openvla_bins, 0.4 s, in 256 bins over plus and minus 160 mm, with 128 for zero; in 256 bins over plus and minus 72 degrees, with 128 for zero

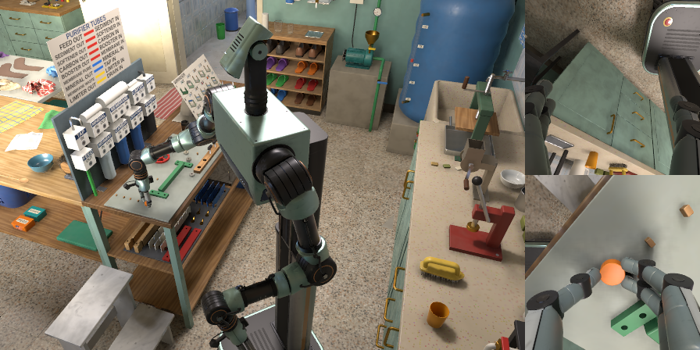R -528 122 1892, 1 78 62, -48 -54 69, 21, tips 0 -21 146, 12 17 147, -12 17 147. L -36 537 1281, 41 72 57, -37 -44 82, 126, tips 0 75 145, 12 -74 147, -12 -74 147. Base. Camera 1293, -1 -78 -62

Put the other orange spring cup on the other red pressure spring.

127 122 125 128 128 128 11 128 129 128 128 128 128 128 127 127 128 128 128 128 128 128 255 128 128 128 128 128 128 128 128 128 128 128 128
